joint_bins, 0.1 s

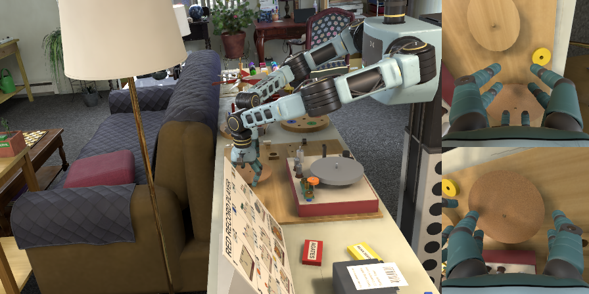R joints 64 15 -80 67 -110 75 -29, 534 -26 79, 3 16 -99, -17 -97 -16, 112, tips 19 -66 131, 19 66 131, -19 66 131, -19 -66 131. L joints 80 16 -108 60 -88 68 35, 557 110 69, 0 1 -100, 98 -18 0, 45, tips 18 31 131, 19 -30 131, -19 -31 131, -19 30 131. Torso joints 753. Base. Camera 555 1353 772, 6 -91 -42, -100 -2 -10

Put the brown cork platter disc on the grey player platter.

127 127 127 125 128 126 127 255 128 128 128 128 128 128 128 128 128 128 128 128 126 126 128 124 128 127 126 104 128 128 128 128 128 128 128 128 128 128 128 128 128 128 128 128
